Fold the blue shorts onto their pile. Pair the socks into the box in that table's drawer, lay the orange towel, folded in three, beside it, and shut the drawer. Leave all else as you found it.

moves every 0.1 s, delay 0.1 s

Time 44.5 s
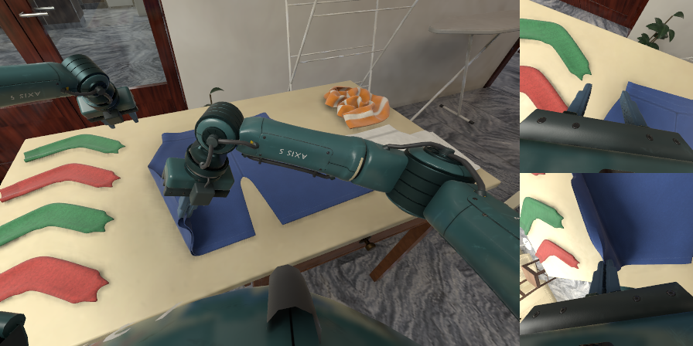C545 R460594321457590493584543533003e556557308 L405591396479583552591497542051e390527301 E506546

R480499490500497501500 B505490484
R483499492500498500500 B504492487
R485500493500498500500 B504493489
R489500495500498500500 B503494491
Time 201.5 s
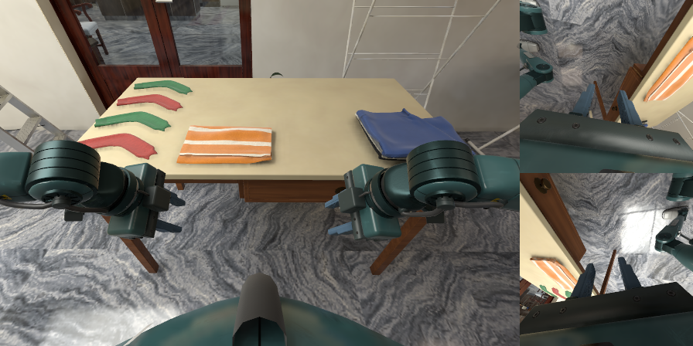C544 R536592320470589534499535406042e625544276 L461594321530590533500465594042e375533275 E500545

B470488501
B479492500
B490496499
hold
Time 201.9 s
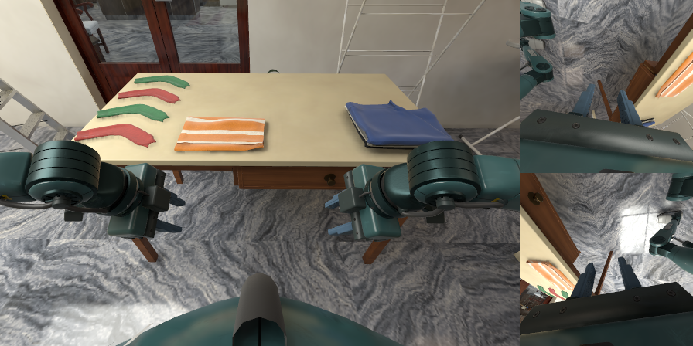C544 R536592320470589534499535406042e624544278 L461594321530589533500465594042e375533277 E500545

hold
hold
hold
hold
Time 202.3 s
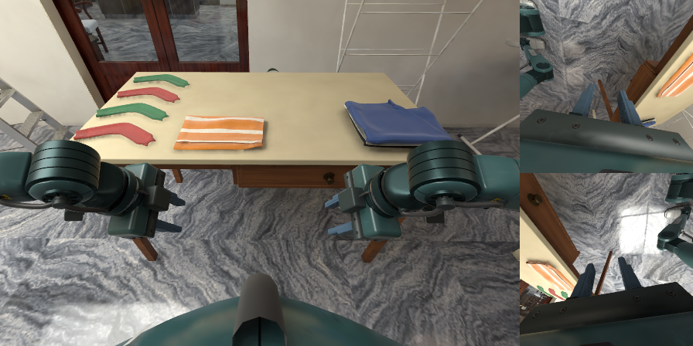C544 R536592320470589533499535406042e624543278 L461594321530590533501465594042e375533277 E500545

hold
R503502501502498499500
R507505502504496498503
R511509504505494497500
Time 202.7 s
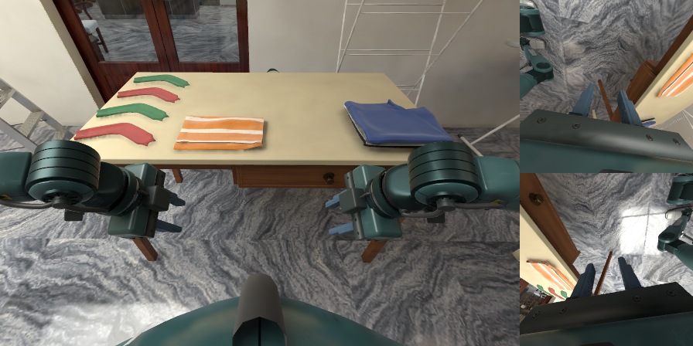C544 R537593320471589535502537407043e625544276 L461594321530590533501465594042e375533277 E500545

R513511507507493496504
R517515510509490494500
R519516513511488494503
R520518516512488494500
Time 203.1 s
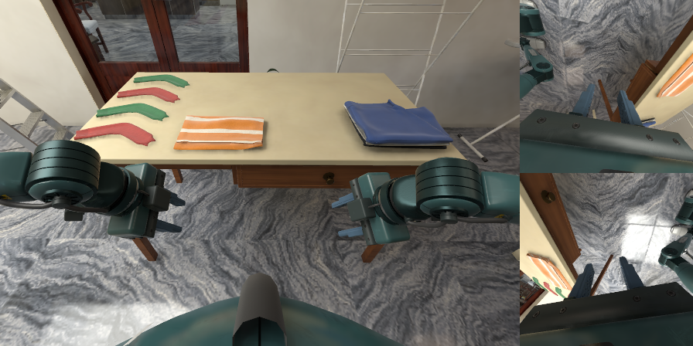C544 R544599324472586542518548414050e628545270 L461594321530590533501465594042e375533277 E500545

R519518518513488493500
R518518519512488493500
R517518521512488493505
R516518522512488493500
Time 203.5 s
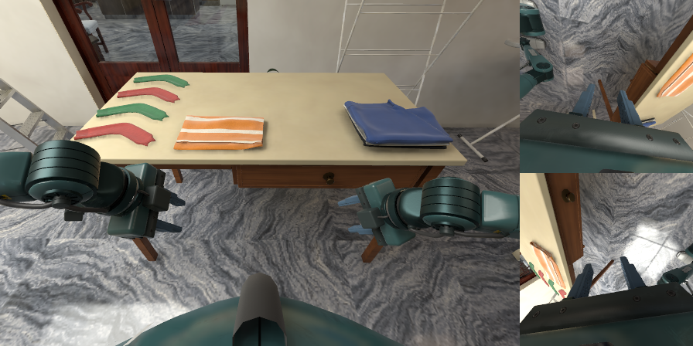C544 R552607333472581552538559429055e630546265 L461594321530590533501465594042e375533277 E500545

R515519524512488493503
R514519525512488494500
R513519525512487494500
R512518527512487493500
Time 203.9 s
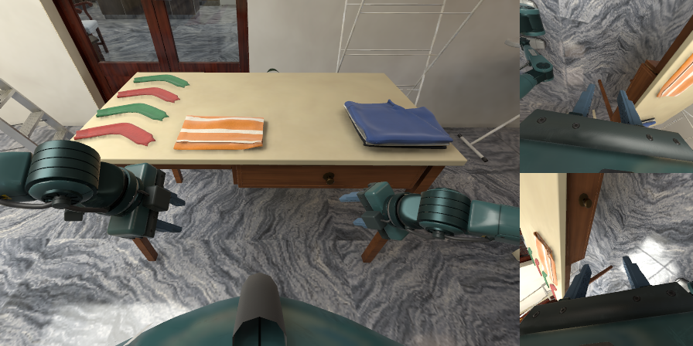C544 R558614342470575559553565445058e630548265 L461594321530590533500465594042e375533277 E500545

R511519528512488493500
R509519529512490493500
R508519531512492493503
R508519535513494493500
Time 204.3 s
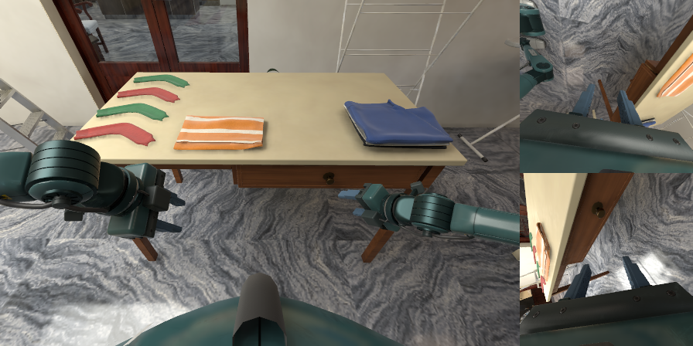C544 R562623356467566568569565470058e626553269 L461594321530590533500465594042e375533277 E500545

R508519538513494493500e486530509
R507519541512494493500e483535508
R507520542512494493500e479535511
R505517539511495494500e478529512
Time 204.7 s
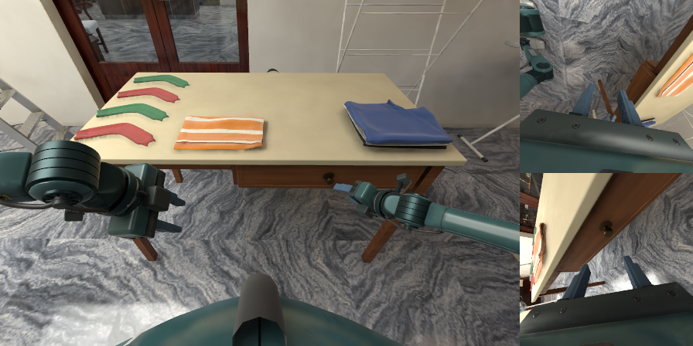C544 R565631373467557575578561488061e619566274 L461594321530590533501465594042e375533277 E500545

R504514534509496495500e479523512
R503510525507498496500
R502507518505499497500
R501503510
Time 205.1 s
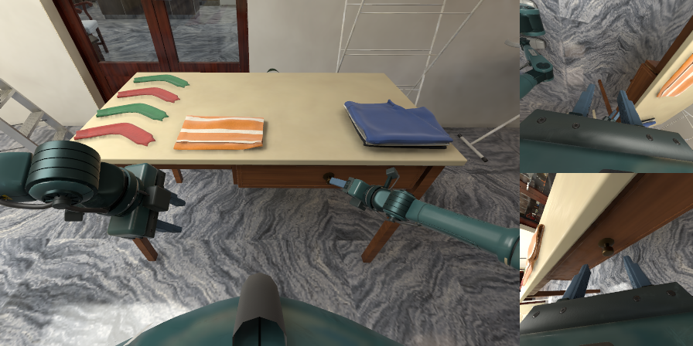C544 R567636383467551579582557498061e613573278 L461594321530590533500465594042e375533277 E500545

R500500505501500500500
hold
hold
R500500500500500500497
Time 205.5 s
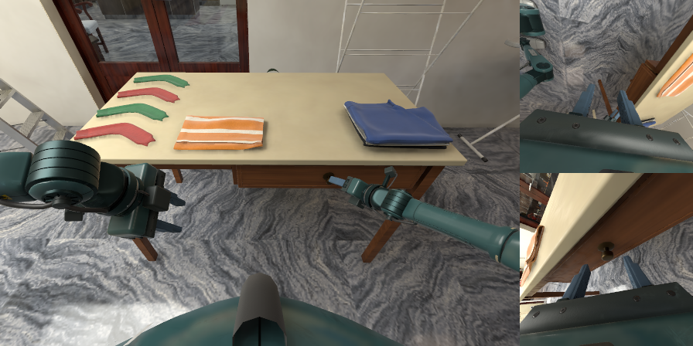C544 R567636385467550580582557499061e611574280 L461594321530590533501465594042e375533277 E500545

R499501501
R499503503
R498503505
R498503505
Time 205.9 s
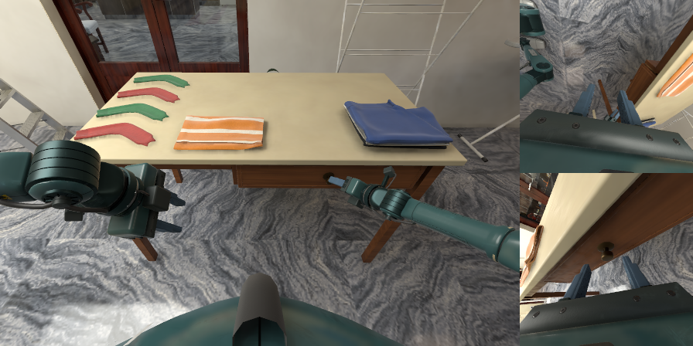C544 R566637387466550580582557499058e610574281 L461594321530590533501465594042e375533277 E500545

R498503504
R498504504
R498504505
R498503505
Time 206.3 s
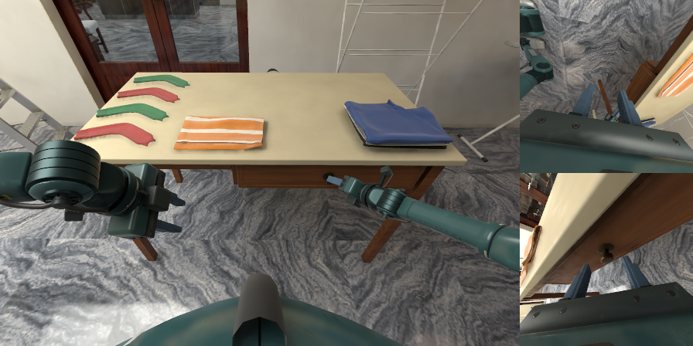C544 R565639388466550580582557499058e608575283 L461594321530590533501465594042e375533277 E500545

R499503505500500500496
R498503504
R498504504
R498503504
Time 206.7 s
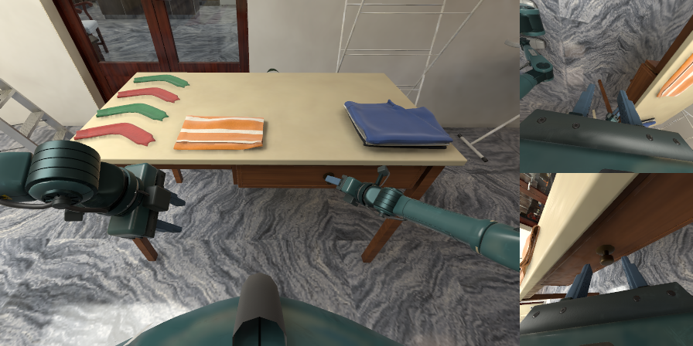C544 R565640390466550580582557499054e606575285 L461594321530590533501465594042e375533277 E500545

R499503505
R498503505
R498504505
R498503504
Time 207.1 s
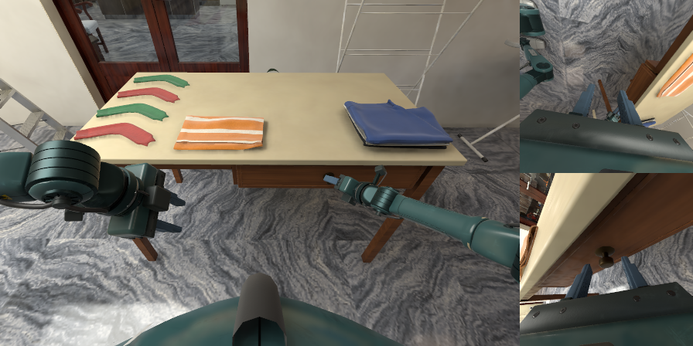C544 R564641393466550580582557499054e603576287 L461594321530590533501465594042e375533277 E500545

R498503504500500500496
R498503504
R499504505
R498504505
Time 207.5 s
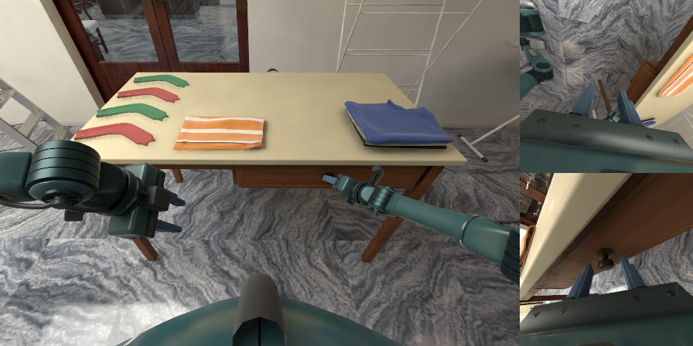C544 R563643394466550580582557499050e601576289 L461594321530590533501465594042e375533277 E500545

R498503505
R499502503
hold
hold
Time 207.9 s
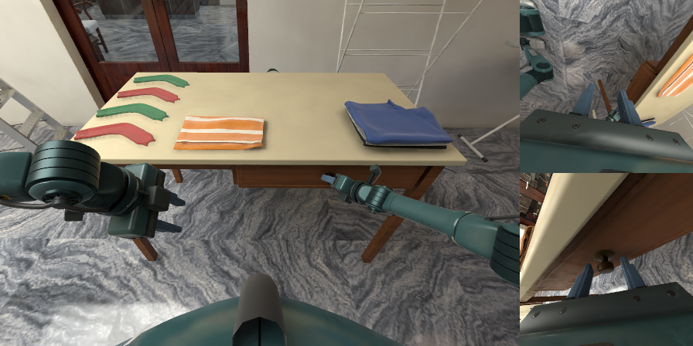C544 R563644396466550580582557499050e599576291 L461594321530590533501465594042e375533277 E500545

R500500500
hold
R500500500500500500460
R500500500500500500460
R500500500500500500460
R500500500500500500460
hold
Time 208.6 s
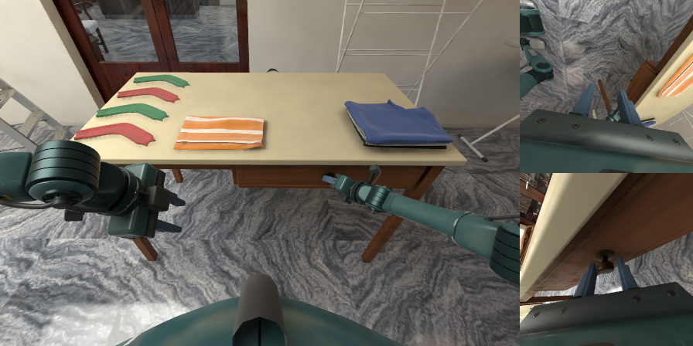C544 R562644396466550580582557500028e599576291 L461594321530590533501465594042e375533277 E500545

hold
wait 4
R501501498
R501500495
R501500491
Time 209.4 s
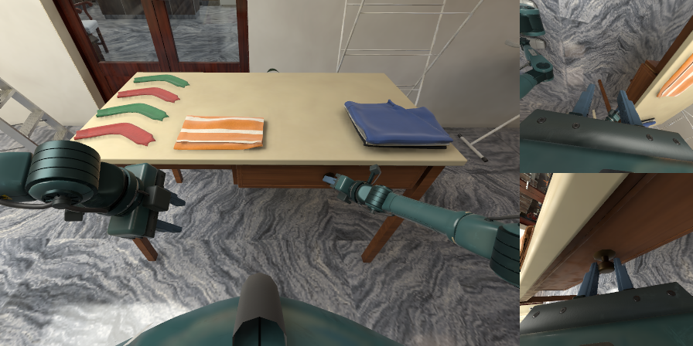C544 R563644395466550580582557500028e600576290 L461594321530590533501465594042e375533276 E500545

R501500486
R501500482
R501500478
R501500476
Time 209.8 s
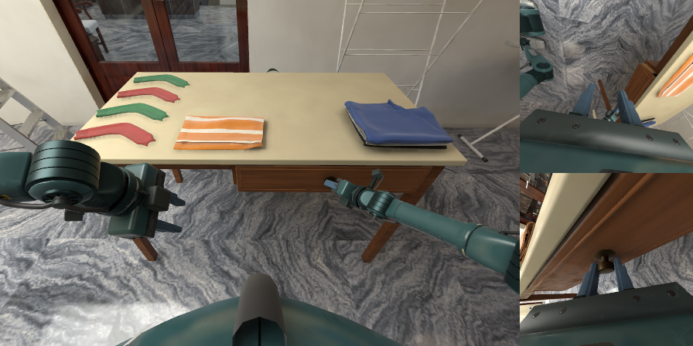C544 R562644388467550580583556499028e604580283 L461594321530590533501465594042e375533276 E500545

R501500475
R501499476
R501499476
R501499476
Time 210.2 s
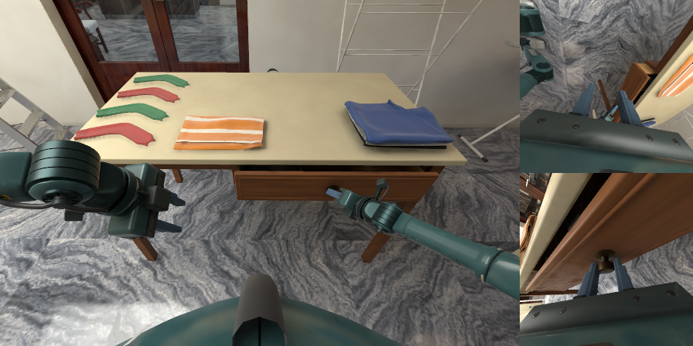C544 R562644378467551580583556499028e609583272 L461594321530590533501465594042e375533276 E500545

R502499476
R502499476
R502499476501500500500
R502498476
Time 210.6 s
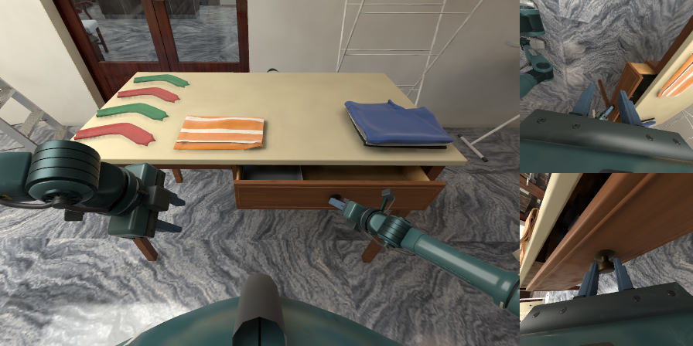C544 R562644368467551580583556499028e612586262 L461594321530590533501465594042e375533276 E500545

R502498477
R502498477
R502498477
R502498477
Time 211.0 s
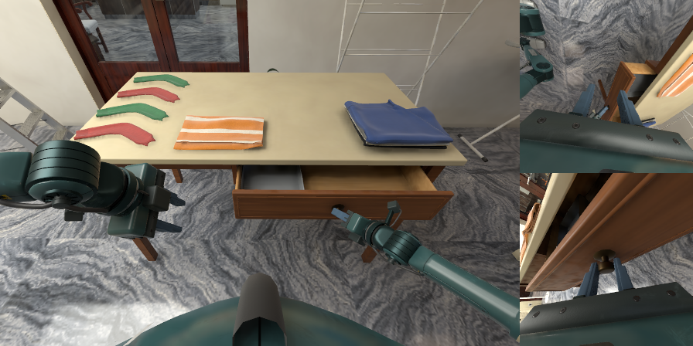C544 R562644359467551580583556499028e612589254 L461594321530590533501465594042e375533276 E500545

R502498477
R503497477
R503497477
R503497478
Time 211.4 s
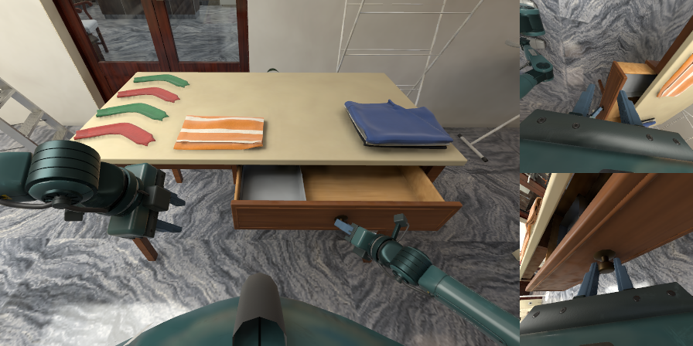C544 R562644349467551580583556499028e613590243 L461594321530590533500465594042e375533276 E500545

R503497478
R502497479501501500500
R502497482
R502497486501502500500
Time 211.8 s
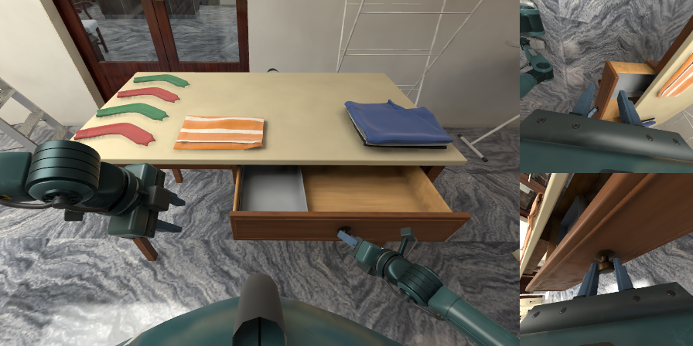C544 R562645339467551580583556499028e611592230 L461594321530590533501465594042e375533276 E500545

R503497490
R503497494
R503497498501501500500
hold
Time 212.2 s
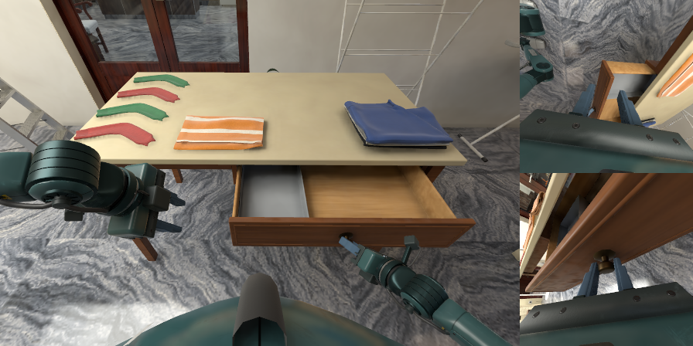C544 R562645336468550580583556498028e610592227 L461594321530590533500465594042e375533276 E500545

hold
hold
R502497498
R502497496
R502497494
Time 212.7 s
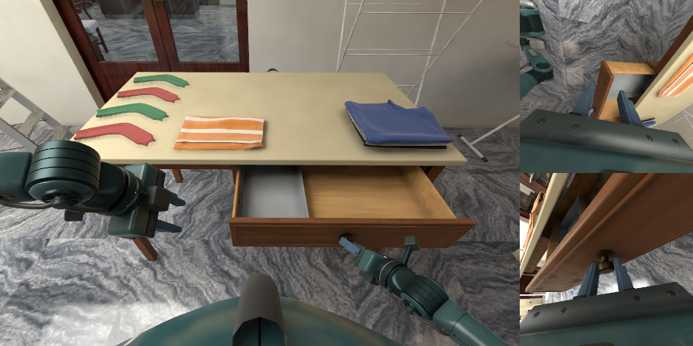C544 R562645335468550580583556498028e609592225 L461594321530590533501465594042e375533276 E500545

R502497494e496501490
R502497494e495501489
R502497495e496501490
R502497495e497500491
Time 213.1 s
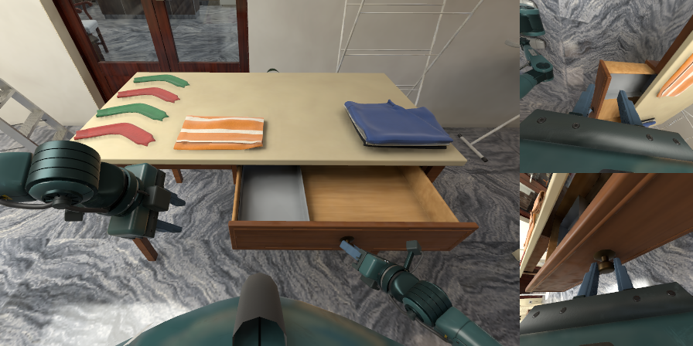C544 R562645332468550580583556498028e608593222 L461594321530590533501465594042e375533276 E500545

R502497494e498500491
R502497494e497500491
R502497494e497500491
R502497495e497499491
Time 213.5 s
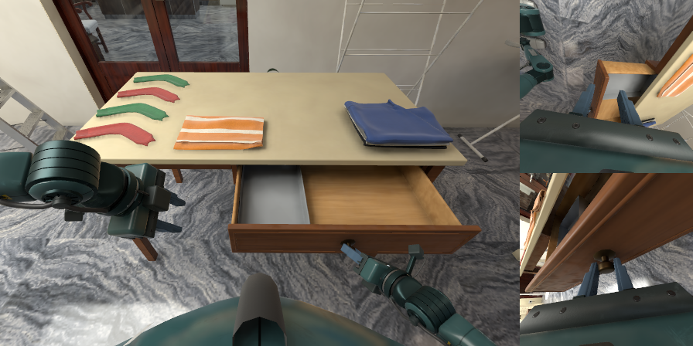C544 R561645330468550580583556498028e607593219 L461594321530590533501465594042e375533276 E500545

R502497494e497499491
R502497494e498499491
R502496494e498499491
R502496495e497499491
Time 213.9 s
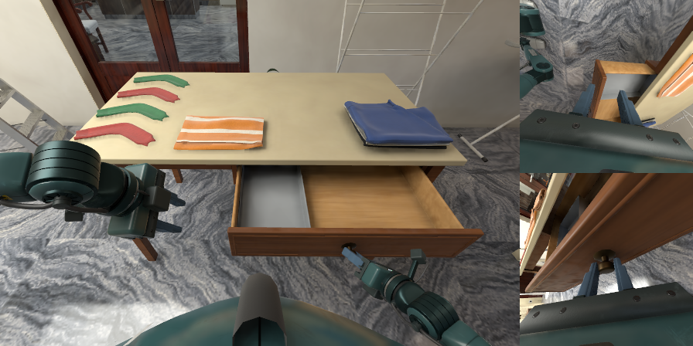C544 R561645327468550580583556498028e606592216 L461594321530590533500466594042e375533276 E500545

R502496495
R503496495
R502496494
R502496494
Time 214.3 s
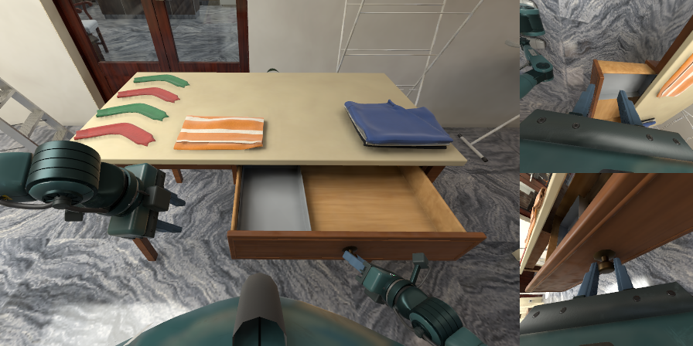C544 R561645325468551580583556498028e606592215 L461594321530590533500465594042e375533276 E500545

R502496495e495500490
R502496495
R503496494
R503496494
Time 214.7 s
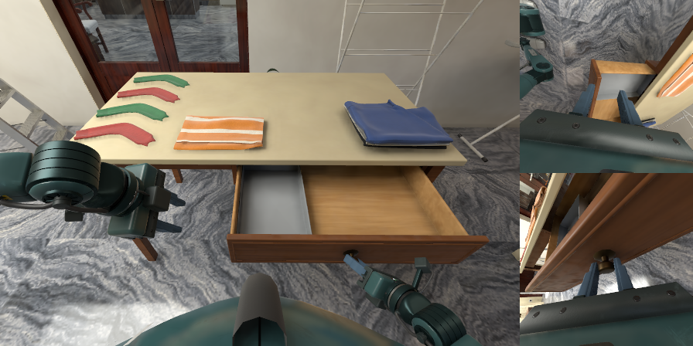C544 R561645322468551580583556498028e604591211 L461594321530590533501465594042e375533276 E500545

R503496495
R502496495
R502496495e495500490
R503496494
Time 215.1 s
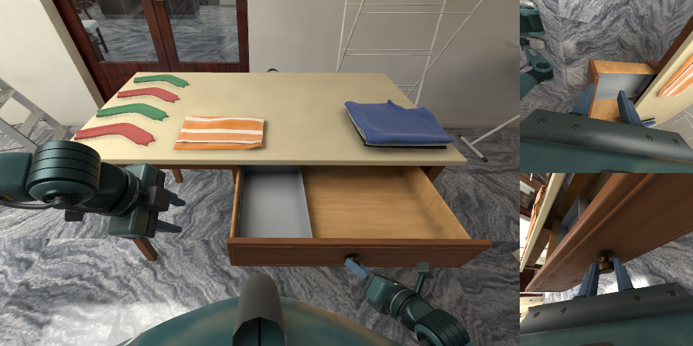C544 R561645320468551580583556498028e604591210 L461594321530590533501465594042e375533276 E500545

R503496494
R503496495
R503496495
R503496495
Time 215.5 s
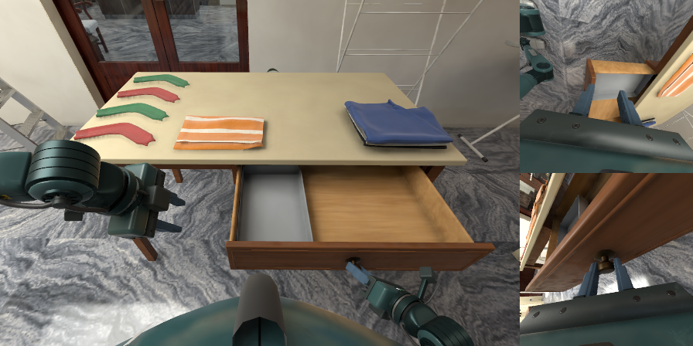C544 R561645318468551580583556498028e603590207 L461594321530590533501465594042e375533276 E500545

R503496495
R503496495
R502496494
R502496494
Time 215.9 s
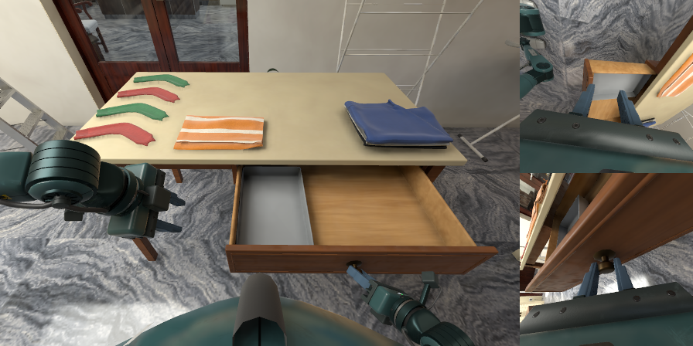C544 R561645315468551580583556498028e603589204 L461594321530590533501465594042e375533276 E500545

R502496495
R503496495
R503496494
R502496494
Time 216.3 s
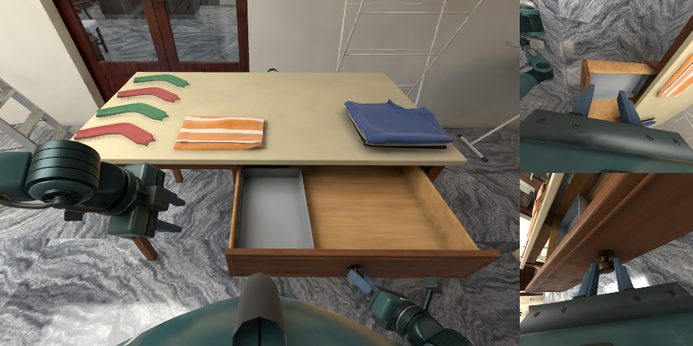C544 R561645312468551580583556498028e603588202 L461594321530590533500465594042e375533276 E500545

R502496495
hold
hold
hold
